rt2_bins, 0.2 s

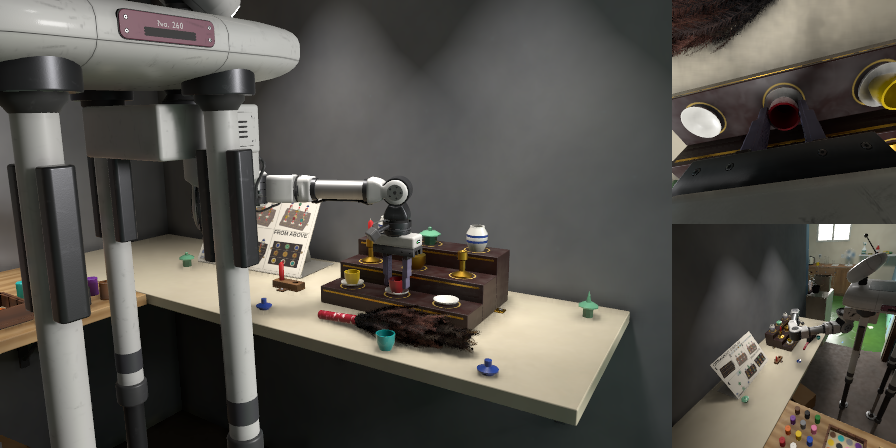R 687 -99 77, 0 0 -100, -4 100 0, 38. Base. Camera -444 -776 485, 78 59 -20, 60 -80 -2

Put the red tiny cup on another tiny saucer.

0 128 129 127 128 128 128 135 128 128 128
